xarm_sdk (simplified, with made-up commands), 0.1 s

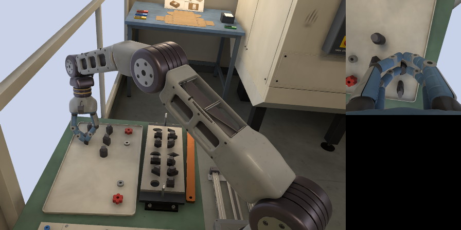R 820 -444 870, -5 26 -96, 98 19 0, 0, tips 18 -7 147, 18 6 147, -18 12 147, -18 -12 147. Base. Camera 576 342 1518, -7 -83 -56, -100 1 10
arm.set_servo_cartesian([819.8, -443.8, 869.8, -180.0, -15.3, 101.0])
arm.set_gripper_position(0)
arm.move_thumb(18.3, -7.5, 146.7)
arm.move_index(18.4, 6.4, 146.6)
arm.move_middle(-18.4, 12.1, 146.6)
arm.move_ring(-18.4, -11.9, 146.6)
base.move(0.0, 0.0, 0.0)

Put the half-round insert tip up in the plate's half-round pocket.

arm.set_servo_cartesian([817.3, -442.8, 882.8, -180.1, -14.9, 100.0])
arm.move_thumb(18.3, 4.5, 140.7)
arm.move_index(18.4, -10.6, 137.6)
arm.move_middle(-18.4, -7.9, 137.6)
arm.move_ring(-18.4, 8.1, 137.6)
